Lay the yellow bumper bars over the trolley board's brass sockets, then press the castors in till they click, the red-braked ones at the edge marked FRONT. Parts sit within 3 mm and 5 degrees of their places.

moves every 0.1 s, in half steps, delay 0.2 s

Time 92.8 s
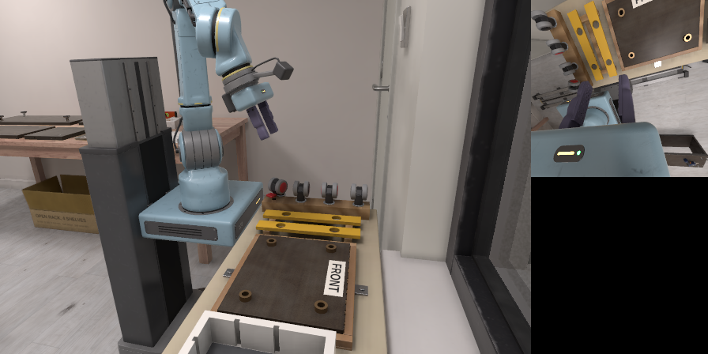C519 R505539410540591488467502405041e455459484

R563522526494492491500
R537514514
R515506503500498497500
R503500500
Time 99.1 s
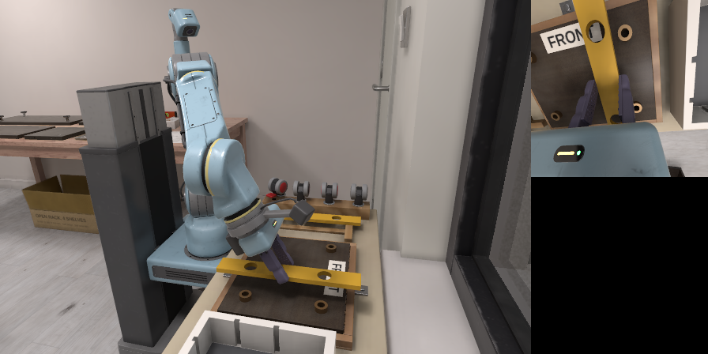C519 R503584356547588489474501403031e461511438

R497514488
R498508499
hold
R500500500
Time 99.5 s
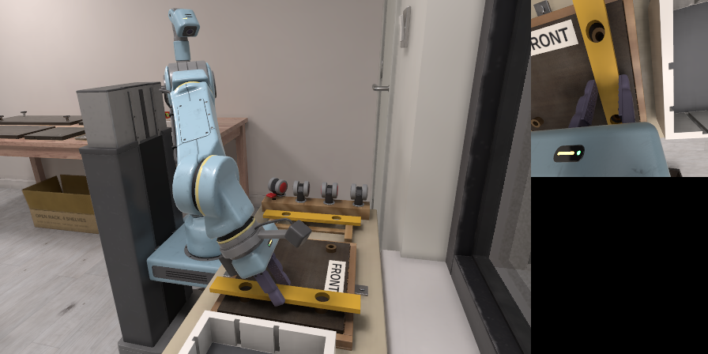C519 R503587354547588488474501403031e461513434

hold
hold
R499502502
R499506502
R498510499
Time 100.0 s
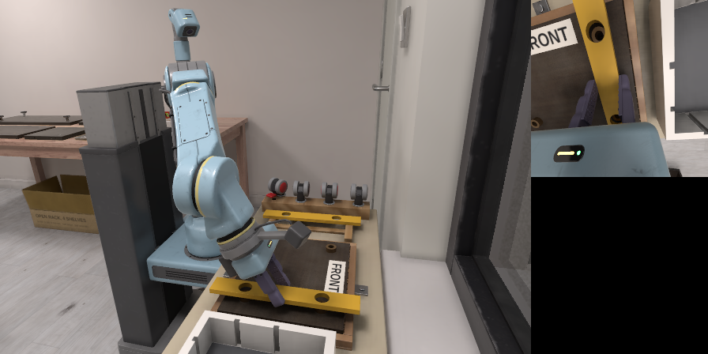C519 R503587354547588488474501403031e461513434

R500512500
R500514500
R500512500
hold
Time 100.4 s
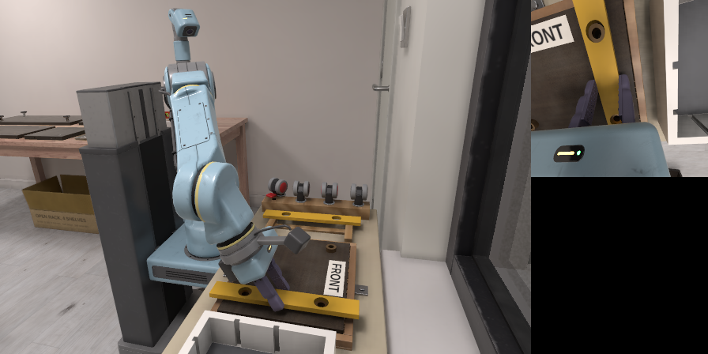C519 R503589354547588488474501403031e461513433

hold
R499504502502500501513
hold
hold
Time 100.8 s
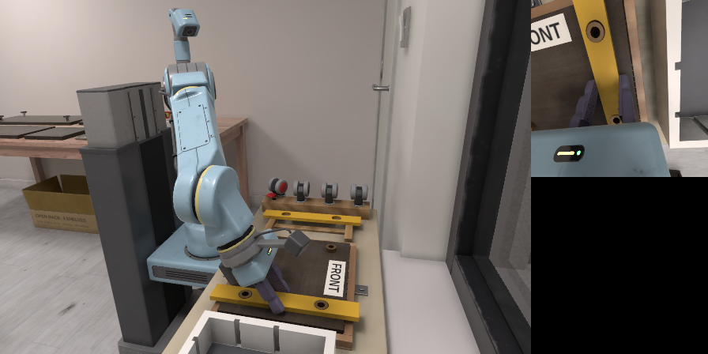C519 R503590354547588488474501403031e461514433

R500504500500500500500
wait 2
R500496500
R500484497
R503466512
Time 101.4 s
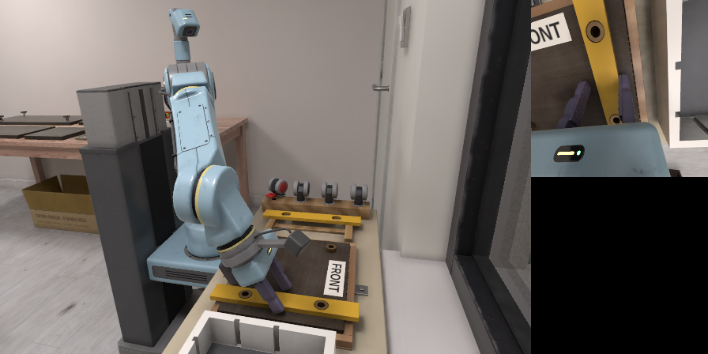C519 R503590354547588488474501403044e461514433

R511454540
R518458567
R524478586
R526492600500500503500
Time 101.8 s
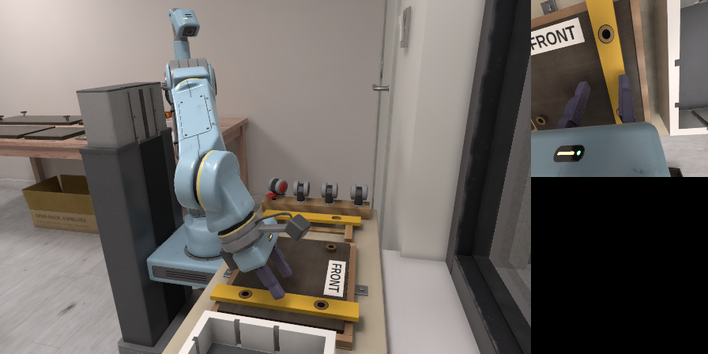C519 R505582361547588488474501403044e462509441

R527498603
R526500600
R526500600
R528500601
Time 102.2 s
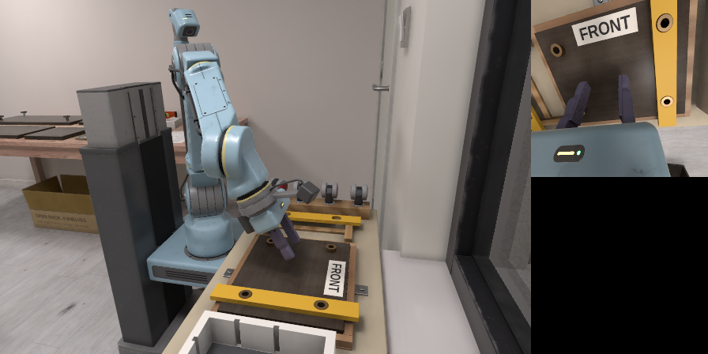C519 R510581380545588488474500403044e462501459

R526500600502498501500
R526500600
R525498599502500501500
R526502597
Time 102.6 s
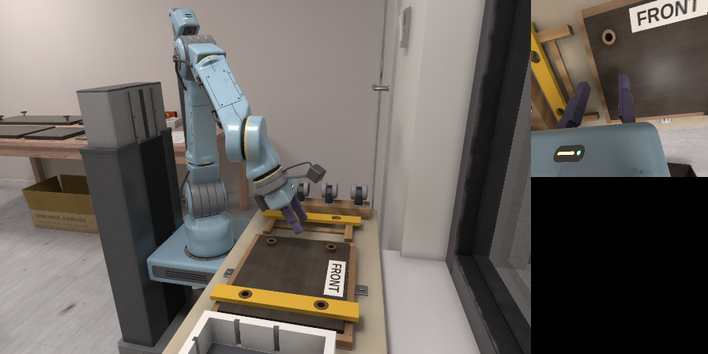C519 R516581405545589489475500403044e459498474

R526506597
R520512578
R513518554
R509520529
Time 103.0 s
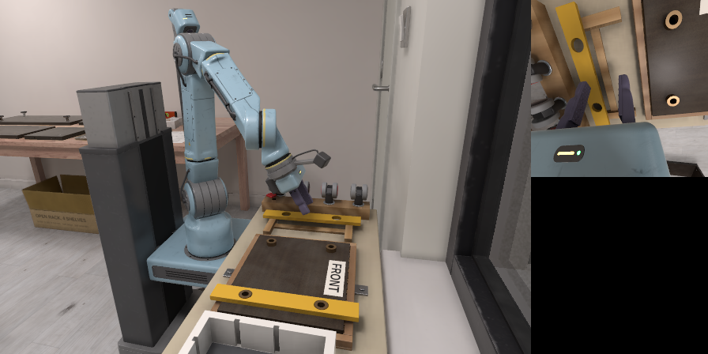C519 R522582424545589488474500403044e455496487

R503510512
hold
hold
hold
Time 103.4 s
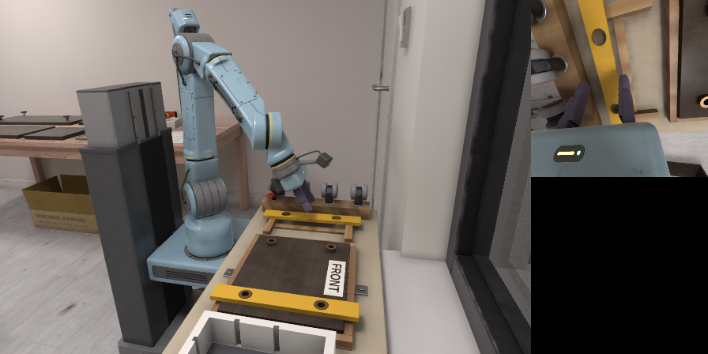C519 R523584428545589489474501403044e455496487

R500516497
R501532496
R501536498
R500528500
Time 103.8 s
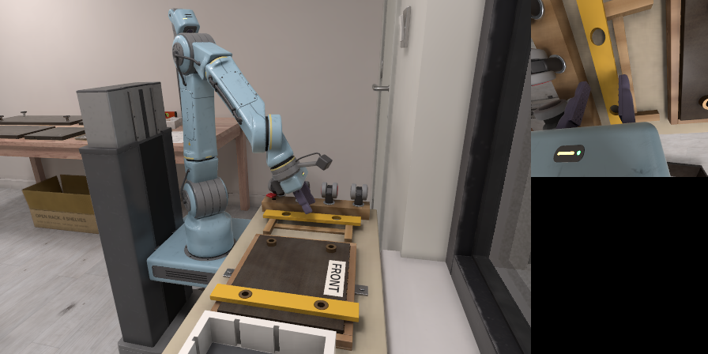C519 R523588428545589489474501403044e456496485

R500516500
hold
hold
hold
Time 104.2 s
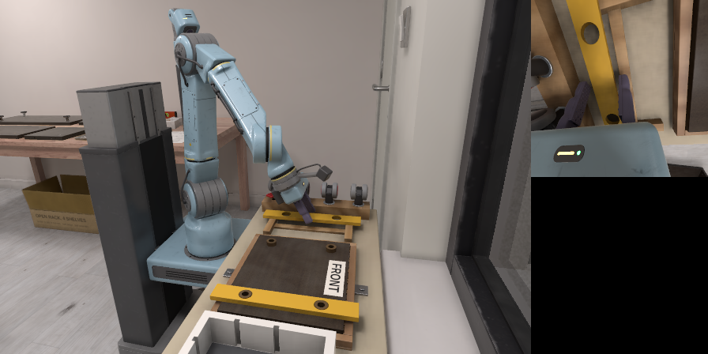C519 R523592428545589489474501403044e458497483

R500498500499500502460
R500498500499500502460
R500500500500500500460
hold
hold
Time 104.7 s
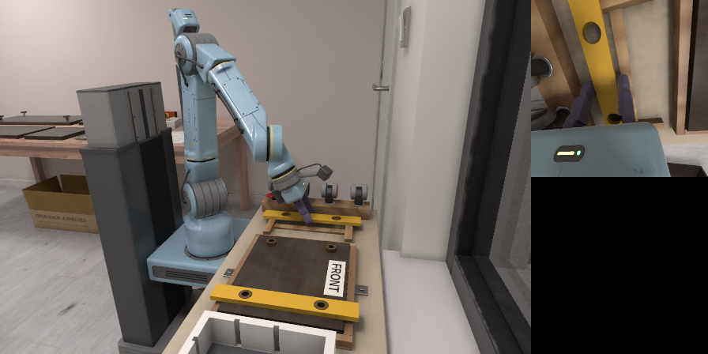C519 R523591428544589489475500403032e458497483

hold
R500494500
R500484500
R499468492
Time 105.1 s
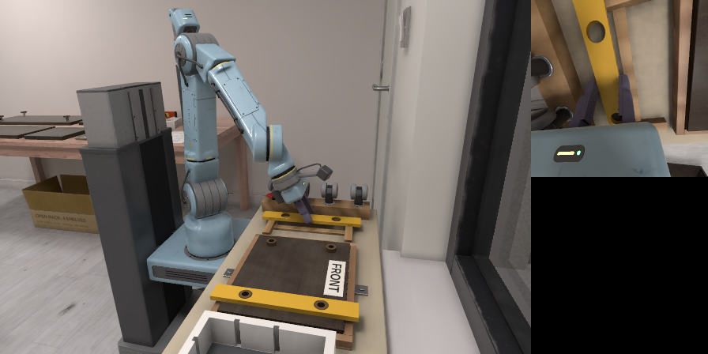C519 R523591428544589489475500403031e457496483

R495454479
R489454457
R482470433
R479488416
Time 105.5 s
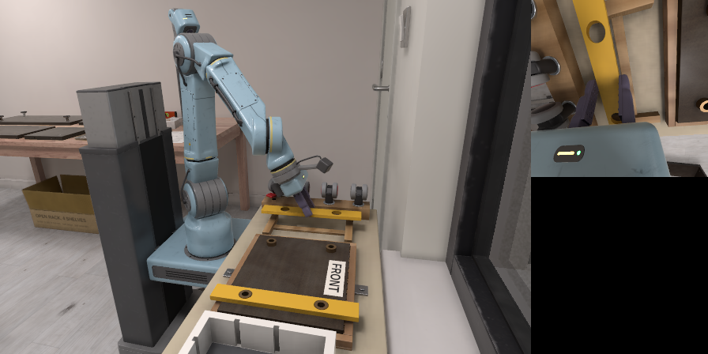C519 R522583423544589489475500403031e456496485

R479496413
R477502415
R477508419e509510440
R482514436
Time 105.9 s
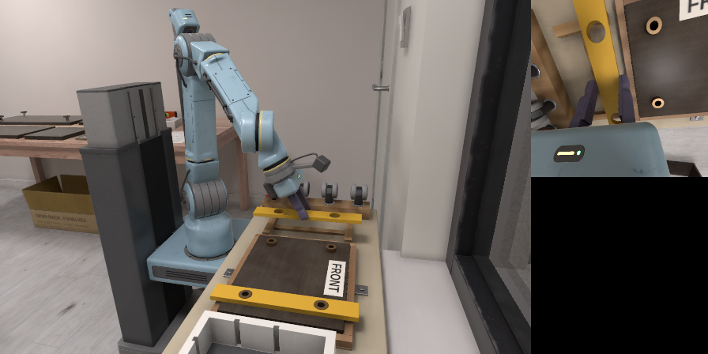C519 R517581405544589489475501403031e460498474

R489518457500502500500
R497518480
R499514492
R500508500
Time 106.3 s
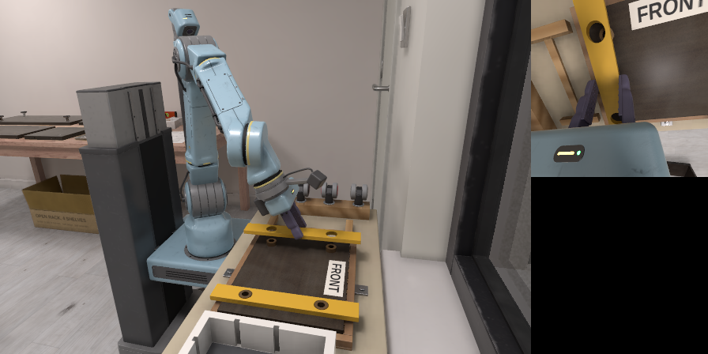C519 R514585395544589489474501403031e461499465

hold
hold
hold
R500502500
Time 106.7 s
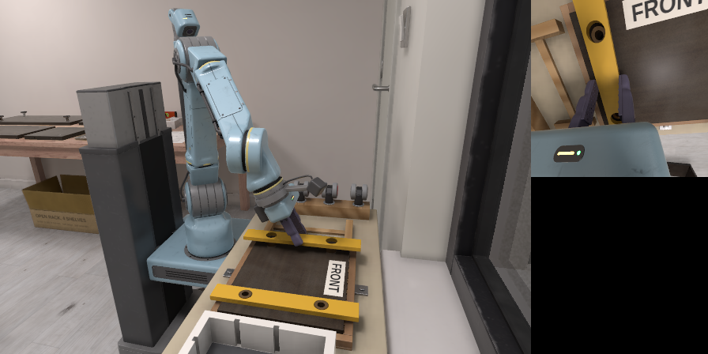C519 R514586395544589489474501403031e461500464

R499506502
R499510502
R500512500
R500512500
R500512500
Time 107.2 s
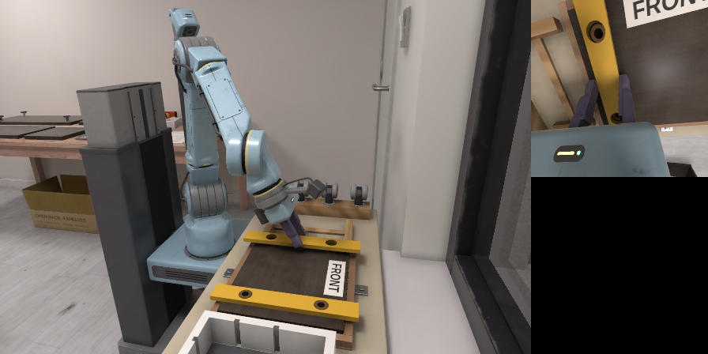C519 R514588395544589489474501403031e461500464

hold
hold
hold
R500500500500500500522
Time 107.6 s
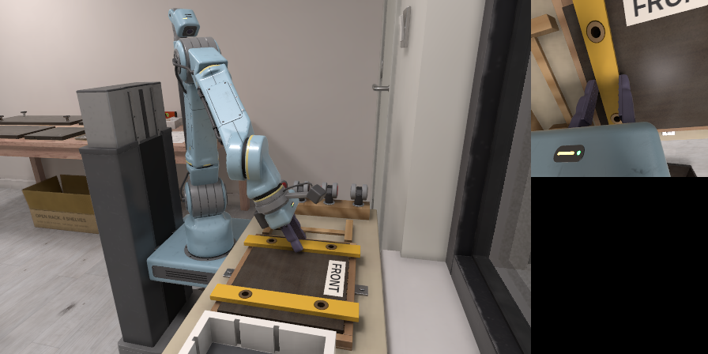C519 R514589395544589489474501403031e461500463

hold
hold
hold
hold
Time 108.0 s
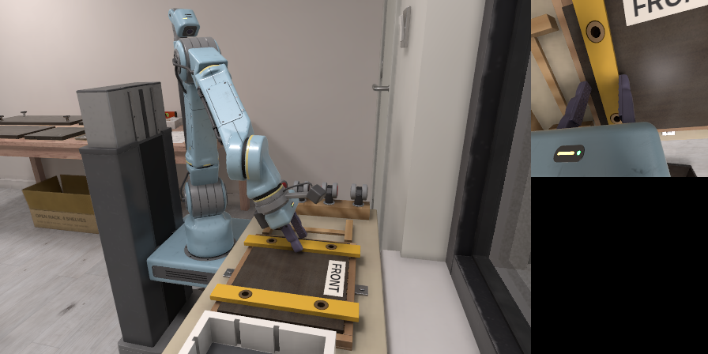C519 R514589395544589489474501403053e461500463

hold
R500492500
R500480497
R499462504500494500500
R499448519500484500500
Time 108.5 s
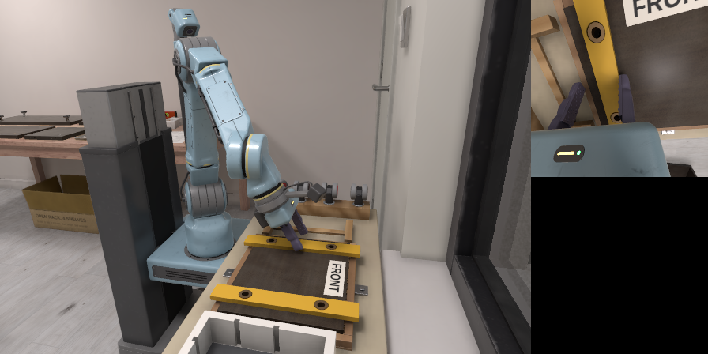C519 R514587395544589489474501403053e461500464

R499446539500474500500
R500460559500468500500
R500474572501466498500
R500486576501464498500
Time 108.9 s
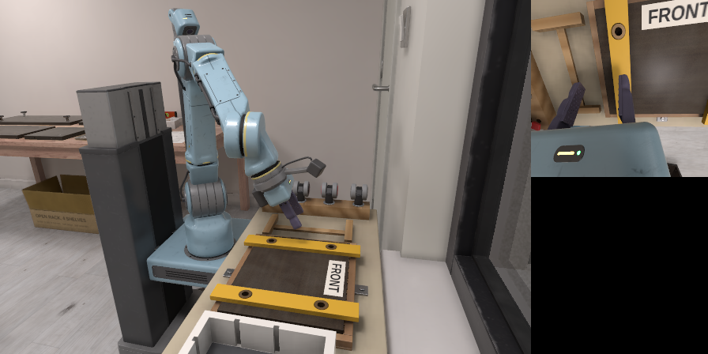C519 R514577402546589496491500400053e459498472

R500492576500464500500
R501492577500466500500
R502492580502464501500
R500492579502464501500
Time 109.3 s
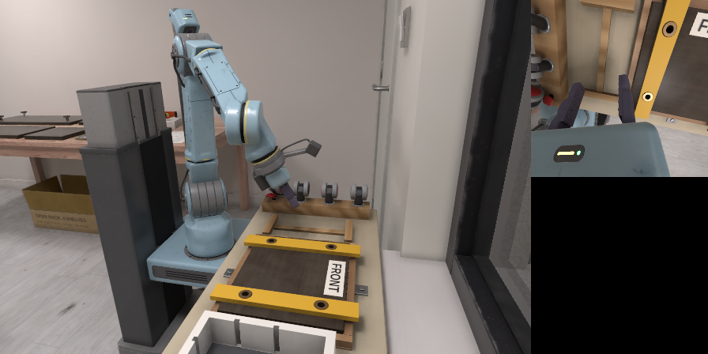C519 R514574419546589508517500401053e456497481

R498492578501466498500
R498492578501464498500
R500492576500464500500
R500492576502466501500
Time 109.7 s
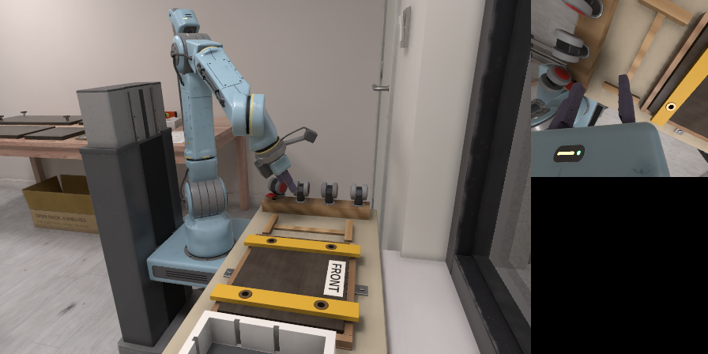C519 R514572438541588522545501411053e453496490

R499492580502466501500
R500494576500466500500
R499498570501470498500
R499502553501480498500e493504527
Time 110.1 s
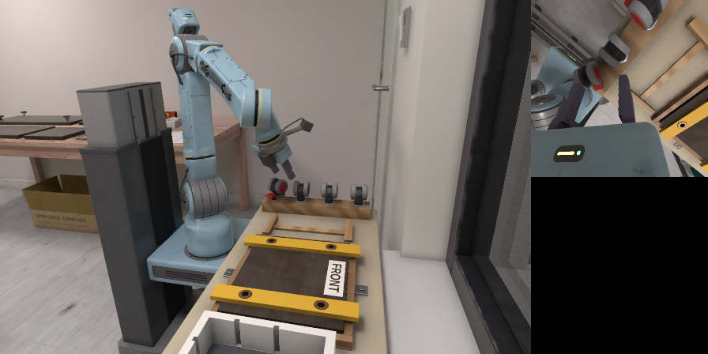C519 R514571453535588531564501423053e450497498

R499504532500490500500
R499502514
R500500503502498501500
R500500500
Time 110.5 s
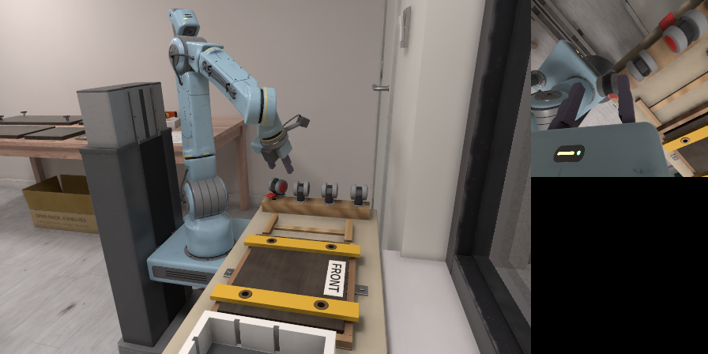C519 R513571461533588534571501430053e448497502

R500500500500500500500
R498512499
R495532497
R494548495
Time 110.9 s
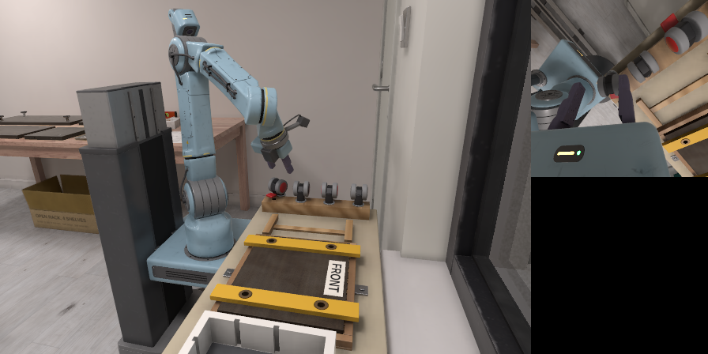C519 R513572461532588534572501430053e449497502

R494556498
R496552499
R496532502
R496516502
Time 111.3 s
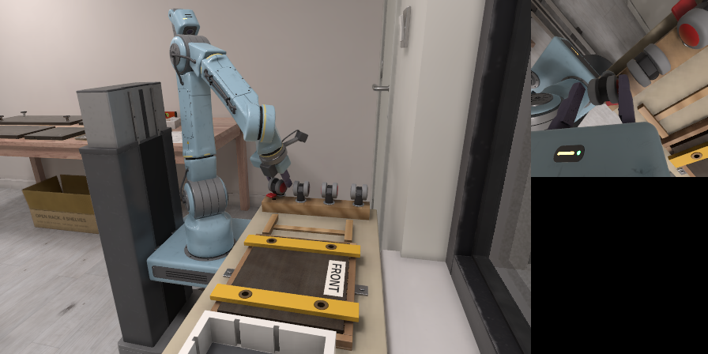C519 R512584460532588535572501430053e451497497

hold
hold
hold
R500500500500500500460
R500500500500500500460
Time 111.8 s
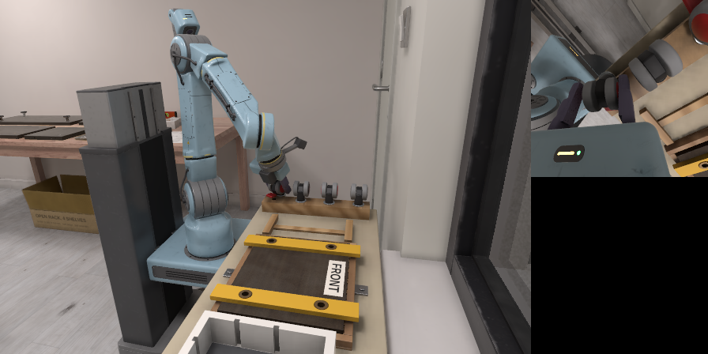C519 R512585461532588535572501430053e451496496

R500500500500500500460
R500500500500500500460
R500500500500500500490
R500500500500500500490
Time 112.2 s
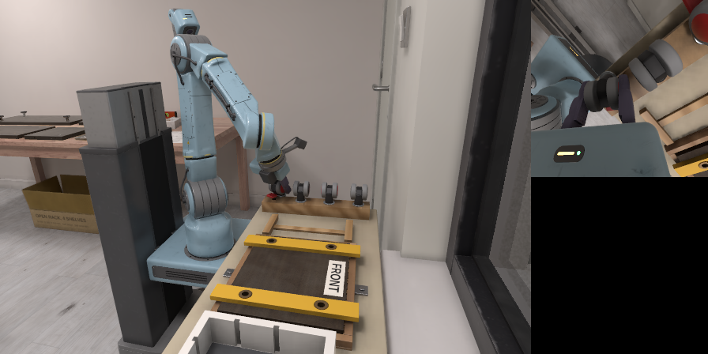C519 R512585461532588535572501430038e451496496

R500496500500500500490
R500488500
R500476500
R500466500
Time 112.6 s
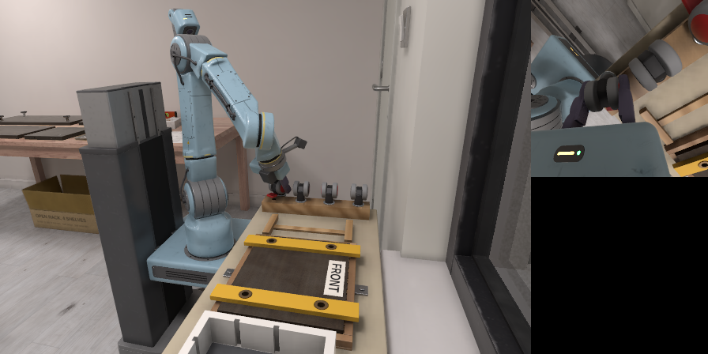C519 R512584461532588535572501430038e451497497

R501460491498496499500
R501460474494490498500
R502468452480468493500
R502484435462438488500
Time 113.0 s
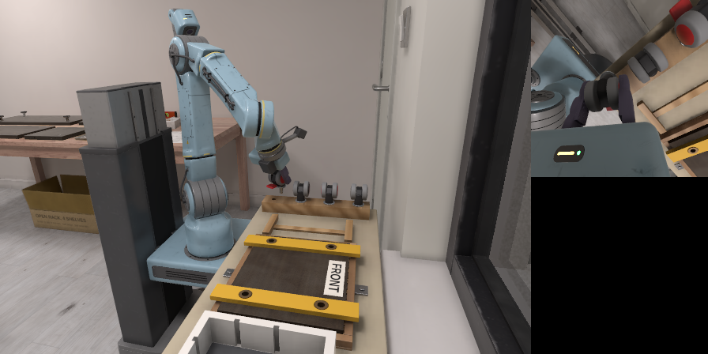C519 R512575457531589533576497435038e450497499

R504496426453420486500
R504500422451412489500
R504500422451408492500
R503502424454408496500
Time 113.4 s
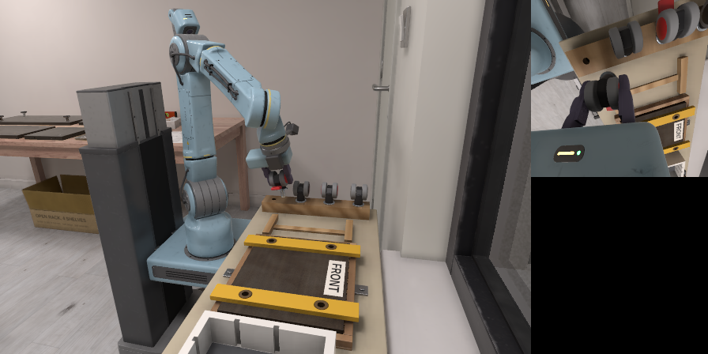C519 R512574441524595519597477494038e452496492

R502502422456406500500
R503502421458404504500
R503500421460404508500
R503500421462404512500
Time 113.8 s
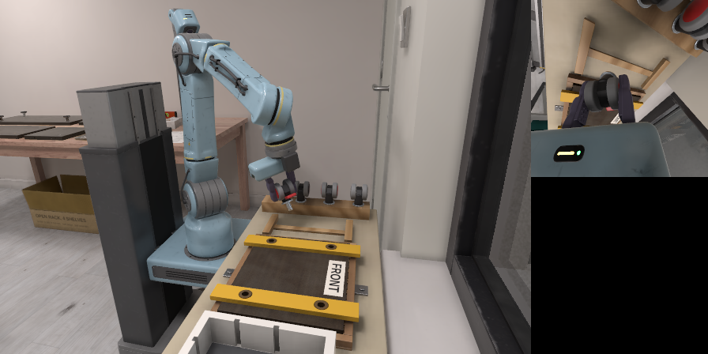C519 R513574426517599504580484557038e456496484

R503500421463404518500
R503500424468406521500
R503500424470404525500
R503500421471404531500
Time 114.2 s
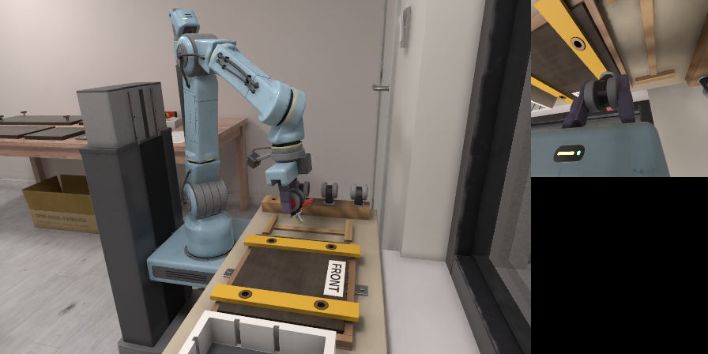C519 R513574409508599488523510597038e461498476

R502500422474408533500
R502500422476408537500e514510456
R503498424478408541500
R502498422482408546500
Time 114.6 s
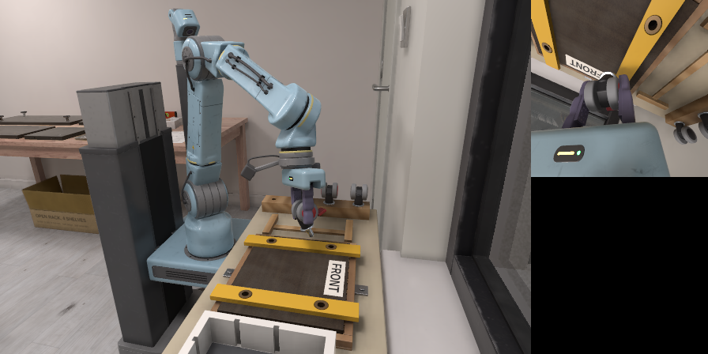C519 R514574390497595469442524578038e466500467

R504500422485418546500
R503502416487430542500
R505506417492452529500
R504512419497478515500
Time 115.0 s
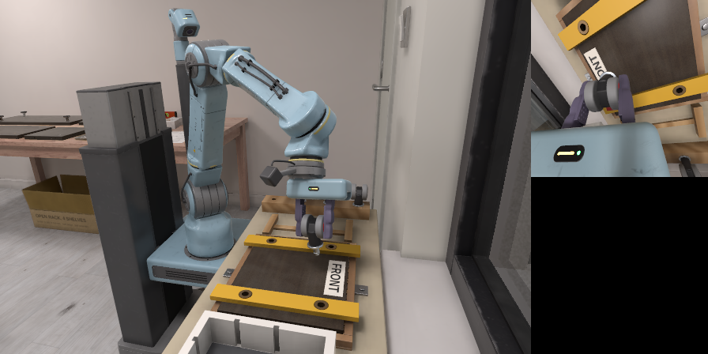C519 R514574373489589456405504532038e470503457

R503514434499494504500
R503510458
R500504480
R500502493
